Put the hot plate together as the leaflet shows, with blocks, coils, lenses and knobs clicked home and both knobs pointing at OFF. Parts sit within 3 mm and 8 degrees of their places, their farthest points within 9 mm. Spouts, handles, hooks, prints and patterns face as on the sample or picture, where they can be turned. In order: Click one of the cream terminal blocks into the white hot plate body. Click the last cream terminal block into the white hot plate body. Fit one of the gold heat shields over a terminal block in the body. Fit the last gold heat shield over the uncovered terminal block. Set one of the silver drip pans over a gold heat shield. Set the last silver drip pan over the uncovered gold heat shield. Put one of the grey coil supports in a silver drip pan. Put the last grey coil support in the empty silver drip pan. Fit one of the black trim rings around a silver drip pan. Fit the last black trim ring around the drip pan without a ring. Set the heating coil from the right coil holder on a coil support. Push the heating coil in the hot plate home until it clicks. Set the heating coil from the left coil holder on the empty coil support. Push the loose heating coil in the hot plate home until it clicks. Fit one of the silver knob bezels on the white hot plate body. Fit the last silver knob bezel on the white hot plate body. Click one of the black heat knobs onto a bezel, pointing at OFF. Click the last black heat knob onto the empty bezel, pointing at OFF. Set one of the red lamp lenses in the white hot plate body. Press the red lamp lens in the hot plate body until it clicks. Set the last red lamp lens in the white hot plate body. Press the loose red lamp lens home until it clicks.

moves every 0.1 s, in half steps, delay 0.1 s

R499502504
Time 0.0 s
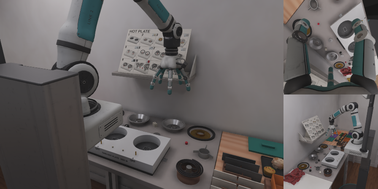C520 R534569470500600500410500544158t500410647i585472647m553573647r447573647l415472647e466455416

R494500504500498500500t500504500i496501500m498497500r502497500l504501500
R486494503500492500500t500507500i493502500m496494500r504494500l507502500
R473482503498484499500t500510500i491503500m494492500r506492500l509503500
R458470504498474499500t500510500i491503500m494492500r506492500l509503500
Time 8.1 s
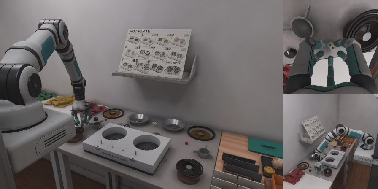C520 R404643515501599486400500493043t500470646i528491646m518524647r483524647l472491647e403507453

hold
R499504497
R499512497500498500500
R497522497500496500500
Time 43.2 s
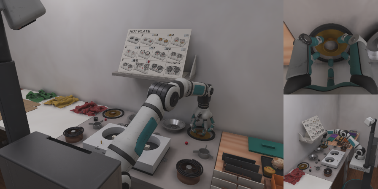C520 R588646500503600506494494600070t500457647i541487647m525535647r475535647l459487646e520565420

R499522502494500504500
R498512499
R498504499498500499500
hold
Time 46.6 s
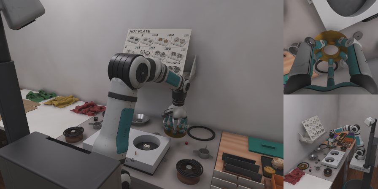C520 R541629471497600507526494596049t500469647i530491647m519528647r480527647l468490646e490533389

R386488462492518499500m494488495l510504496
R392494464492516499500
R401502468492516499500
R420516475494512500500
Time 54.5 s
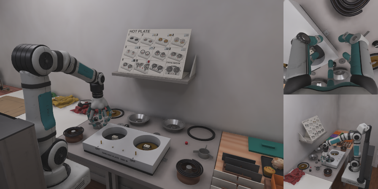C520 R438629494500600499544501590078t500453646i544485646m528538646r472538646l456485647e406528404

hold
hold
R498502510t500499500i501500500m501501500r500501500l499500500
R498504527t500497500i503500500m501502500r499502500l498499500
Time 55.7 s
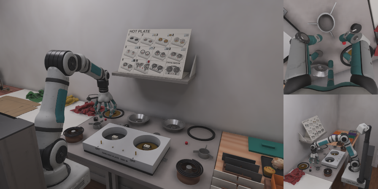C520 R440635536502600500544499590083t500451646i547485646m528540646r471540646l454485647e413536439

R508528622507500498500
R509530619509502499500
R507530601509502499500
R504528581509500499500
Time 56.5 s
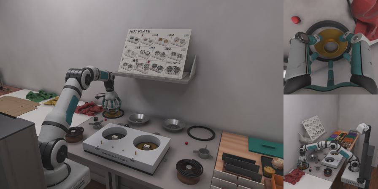C520 R443645574504600507544492589083t500451646i547485646m528540646r471540646l454485647e418561470

hold
hold
R498500499
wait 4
R497502497
R496502494
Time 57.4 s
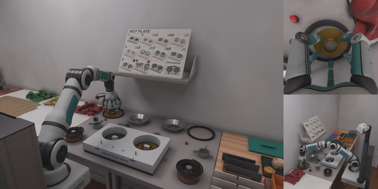C520 R443645574504600508544492589083t500451646i547485646m528540646r471540646l454485647e418561470

hold
R495500496
hold
hold
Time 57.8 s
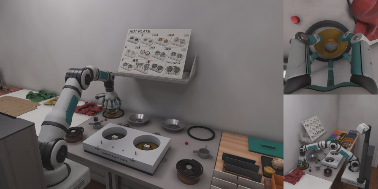C520 R442645573504600508544492589083t500451646i547485646m528540646r471540646l454485647e417561470

R499514502495500502500t500501500i499500500m500499500l501500500
R500524504490500505500t500504500i496501500m498497500r502497500l504501500
R501526503490500505500i495501500m498496500r503496500l505502500
R498520499492500504500t500505500i495501500m498496500l505502500
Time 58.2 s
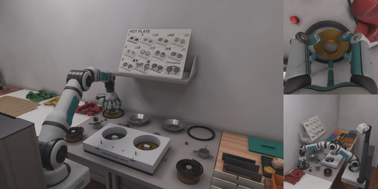C520 R443648574502600504544496590081t500452646i546485646m528539646r471540646l454485647e418564473

R497512497t500505500i495501500m498496500r503497500l505502500
R498508499i495501500m497497500r503496500l505502500
Rt500504500i496502500m497497500l505501500
Rt500504500i496502500m497497500r502496500l505501500
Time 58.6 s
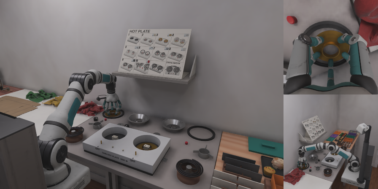C520 R443650574500600500544500590070t500458646i540487646m525535646r475535646l461487647e419568475

R497502497t500504500i496502500m498497500r502497500l505501500
Rt500504500i496501500m498497500r502497500l505502500
Rt500504500i496501500m498497500r503497500l505502500
Rt500504500i496501500m498497500r502497500l505502500
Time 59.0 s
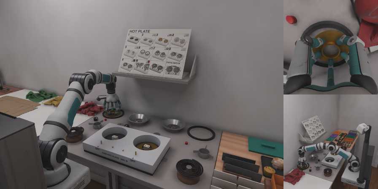C520 R443651574500600500544500590061t500463646i535489646m523531646r477531646l466489647e419568475

Rt500504500i496501500m498497500r502497500l505502500
Rt500504500i496501500m500499500r502497500l501500500
Rt500504500i500499500m501501500r502497500
Rt500504500r503497500l500500499
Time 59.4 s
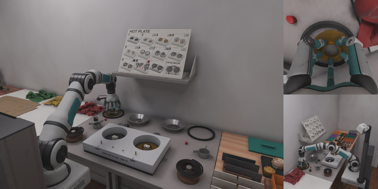C520 R443651574500600500544500590053t500468646i532490647m521529647r480528646l469490647e419568475

Rt500501499i496502498m497497499r502498499l505502498
Rt500504498i490504496m494492497r504494497l510503496
Rt500507497i487505496m493490497r506491496l512504496
Rm494491497
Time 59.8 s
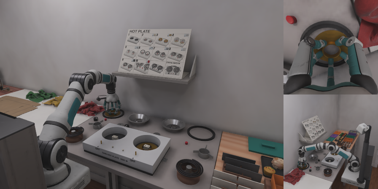C520 R443651574500600500544500590050t500469646i531490646m521529646r481527646l471490646e419568475

R500500494
R503498491
R503490491i489504496
R499478491
R496464482
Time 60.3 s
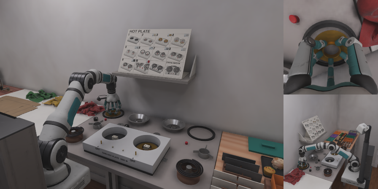C520 R444650573500600500544500590050t500470646i531490647m521529646r481527646l471490646e419566474

R496454464500500496500
R494454436500500494500r505491497
R492462412501500492500
R495470394500502489500
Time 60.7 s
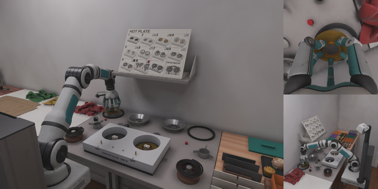C520 R444642567502600501544499590050t500470646i531490647m521529646r481527646l471490646e418556466

R497476386500502489500
R503478384
R510478382499500497500
R518478383497500501500
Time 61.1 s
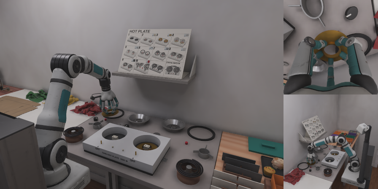C520 R444634540509600502545494589050t500470646i531490647m521529646r481527646l471490647e414539444

R523478385497500503500
R527480386496500505500
R529480387497500508500
R531484388497500508500
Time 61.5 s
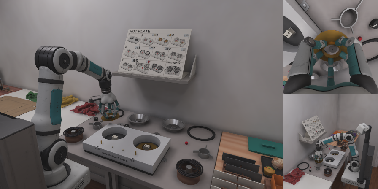C520 R450630515507600501544496589050t500470646i531490647m521529646r481527646l471490647e412530423

R531488388498500506500
R530496396498500506500m495491497r505490496
R527506410
R518522434497500503500
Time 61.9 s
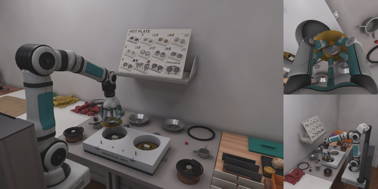C520 R457627490502600501544498590050t500470646i531490647m521529646r481527646l471490647e407528405

R512534457
R506534479
R499526491500500500500
R496516499
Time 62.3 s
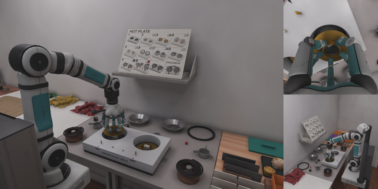C520 R461633480500600500544500590050t500470646i531490647m521529646r480527646l471490647e405528402

hold
Rm496490497
hold
hold
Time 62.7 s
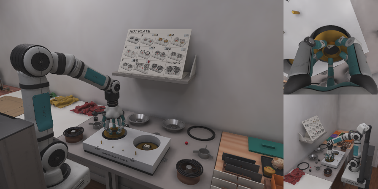C520 R461635479500600500544500590050t500470646i531490647m521529646r480527646l471490647e405528403

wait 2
R496500499
R496502499
R496510499
R496520499
R499536497
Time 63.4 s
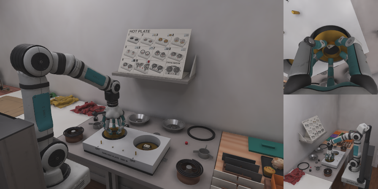C520 R461636479500600500544500590050t500470646i531490647m521528646r481527646l471490647e406528403

R500546496
R498540495
R496528499503500499500
R496520499
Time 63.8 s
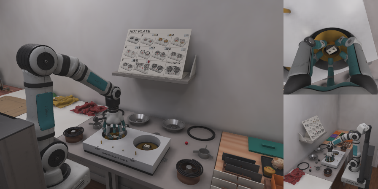C520 R462644479500600500544500590050t500470646i531490647m521528646r481527646l471490647e408528407

R496514499
hold
hold
hold
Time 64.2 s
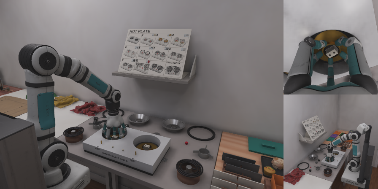C520 R461647479500600501544499590050t500470646i531490647m521528646r481527646l471490647e409528408

hold
hold
R497500501
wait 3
R496502500t500503499i495503498m498495498r502495498l506502498
Rt500501500i499500500m500499500r500499500l501500500
R496502500t500499500i501500500m500501500r500501500l499500500
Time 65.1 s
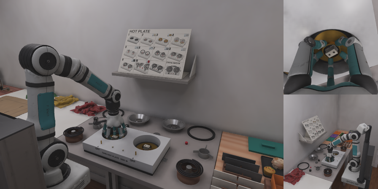C520 R462647479500600501544499590051t500469646i531489647m521529647r480527646l471490647e409528408

Rm500501500r500501500l499500500
Rt500499500i501500500m501501500r499501500l499500500
Rt500499500l499500500
R496502499t500495500i505498500m503503500r497504500l495498500
R496500499t500492500i507498500m504505500r496506500l490497500
R496492499t500493500r496505500l489497500
R496480500i503499500m501502500r498502500l494498500
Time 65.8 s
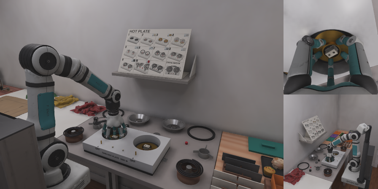C520 R461647479500600501544499590061t500463646i536488647m524533647r477531647l465488647e409528408

R496462499t500498500m499500500
R496446499m499499500
R496440500l501500500
R496442500
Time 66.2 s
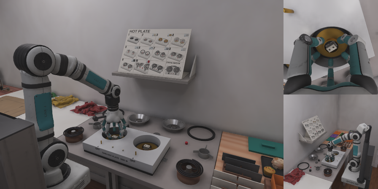C520 R461639479500600501544499590067t500459647i539487647m525534647r475534647l459487647e406528404

R496458500
R496476500
R496490500
hold
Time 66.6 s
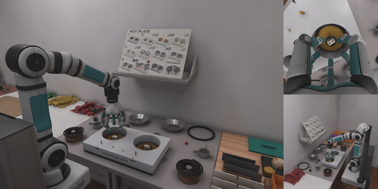C520 R461629479500600501544499590067t500459647i539487647m524534647r475534647l460487647e403528400

hold
hold
R498500499
Re514506520
Re511516517
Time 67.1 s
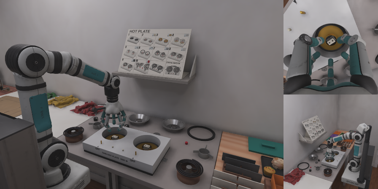C520 R462629479500600501544499590067t500459647i539487647m524534647r475534647l460487647e403528400

Re510524514
Re508528514
Re508532512
R496498500e508536512
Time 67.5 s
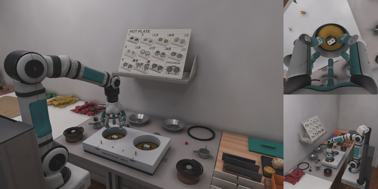C520 R462629479500600501544499590067t500459647i539487647m524534647r475534647l460487647e402533398

Re508538514
Re508538514
Re510538514
R496502499e509536516
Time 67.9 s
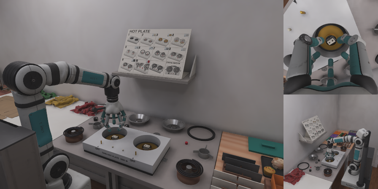C520 R461629479500600501544499590067t500459647i539487647m524534647r475534647l460487647e401541396

Re511532517
Re512526519
R496502500e512520519
Re513512522
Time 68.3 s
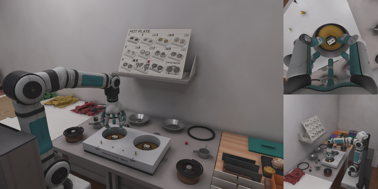C520 R462629479500600501544499590067t500459647i539487647m524534647r475534647l460487647e400549395

hold
hold
hold
hold
R502502511500496500500
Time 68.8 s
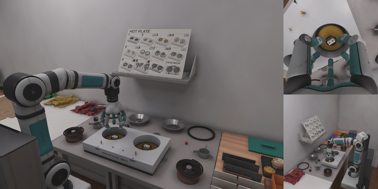C520 R461629479500600501544499590067t500459647i539487647m524534647r475534647l460487647e400550395

R509504527501492498500
R522504551503484497500
R533504572506476496500
R542506593509470493500
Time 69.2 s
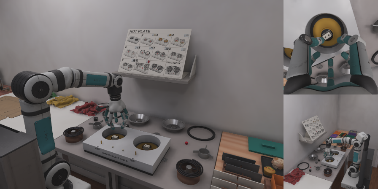C520 R466629487501600503536497593067t500459647i539487647m524534647r475534647l460487647e403550400

R548506605512466490500
R553508611516464487500
R553510611519464484500
R551514611525466477500
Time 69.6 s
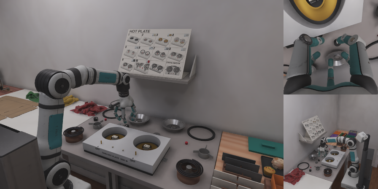C520 R478631511507599513510487599067t500459647i539487647m524534647r475534647l460487647e414551416

R550520606531468473500
R542524588531474473500
R531526565529482479500
R519522541523490485500
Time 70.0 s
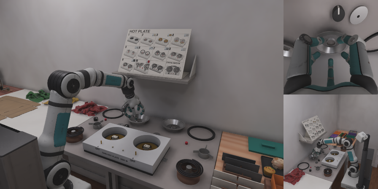C520 R488634532517593533486469594067t500459647i539487647m524534647r475534647l460487647e420554426

R509516522515496488500
R501508509
hold
hold
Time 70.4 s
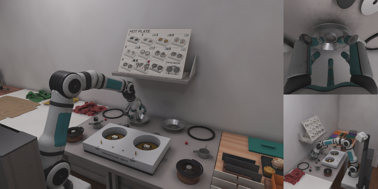C520 R491638539523587544479460589067t500459647i539487647m524534647r475534647l460487647e420555427

hold
hold
R499506504497500503500
R499514508492498505500
R501528515481498510500
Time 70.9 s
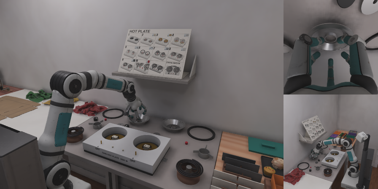C520 R491638539521588542479462590067t500459647i539487647m524534647r475534647l460487647e421555428

R502534518474500514500
R501540513469500514500
R501538503469500514500
R504528484474500514500
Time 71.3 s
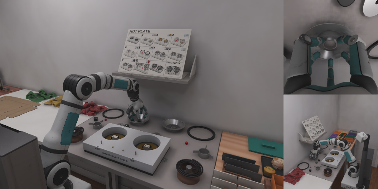C520 R492646542512596524482479596067t500459647i539487647m524534647r475534647l460487647e428561440

R504518467479500509500
R505510457485500507500
R505512453486500508500l500499500
R505514451486502508500i502500500
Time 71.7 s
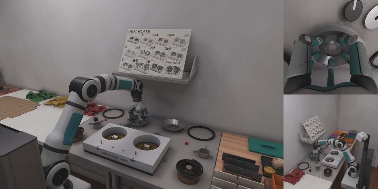C520 R494649535505599509482492598067t500459647i538487647m524534647r475534647l461490646e432565444

R505514451489502507500l499496501
R503516456491500507500
R502516467493500506500i505499501l496495502
Rt500498501i506499501
